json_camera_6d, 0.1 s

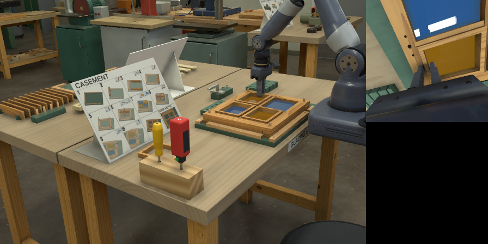R 344 -131 1807, 4 93 37, -61 32 -73, 18. Base. Camera 642, -4 -93 -38
{"arm": {"position": [0.344, -0.131, 1.807], "rotation": [0.794, 0.195, -0.576, -0.606, 0.321, -0.728], "gripper": 0.018}, "base": [0.000, 0.000, 0.000]}

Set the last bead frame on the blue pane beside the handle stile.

{"arm": {"position": [0.344, -0.141, 1.804], "rotation": [0.794, 0.196, -0.575, -0.606, 0.321, -0.728], "gripper": 0.018}, "base": [0.000, 0.000, 0.000]}
